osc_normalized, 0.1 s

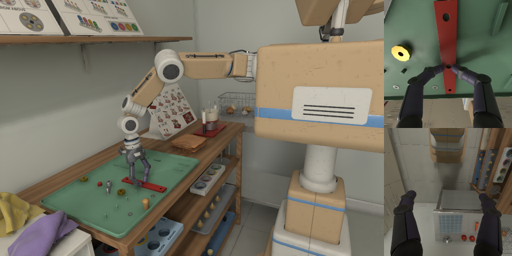R 283 14 329, 0 0 -100, 0 100 0, 126, tips 0 -74 146, 0 74 147. L -261 605 22, -1 -14 -99, 100 -1 0, 13, tips 0 15 143, 0 -15 144. Base. Camera -885 27 518, 83 46 -33, 47 -88 -5

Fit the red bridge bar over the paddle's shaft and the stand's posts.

[0.000, 0.000, 0.000, 0.000, 0.000, 0.000, -1.00, 0.000, 0.000, 0.000, 0.000, 0.000, 0.000, 0.001, 0.004, 0.014, 0.000, 0.000, 0.000, 1.00, 0.000, -0.012, -0.006, 0.000, 0.012, -0.006, 0.000, 0.000, 0.000]
